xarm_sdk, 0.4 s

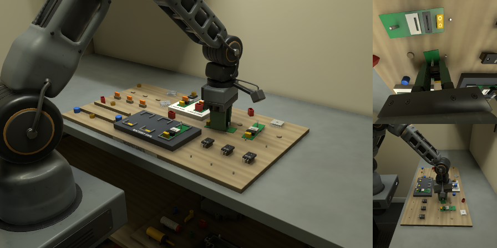R 511 -116 29, 0 0 -100, -99 -14 0, 22. Base. Camera -215 -549 426, 72 54 -43, 59 -81 -2
arm.set_servo_cartesian([510.6, -116.0, 28.6, -179.9, 0.0, -82.0])
arm.set_gripper_position(195)
base.move(0.0, 0.0, 0.0)

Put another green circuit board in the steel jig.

arm.set_servo_cartesian([504.1, -104.5, 60.8, -179.7, 0.1, -77.6])
arm.set_gripper_position(0)
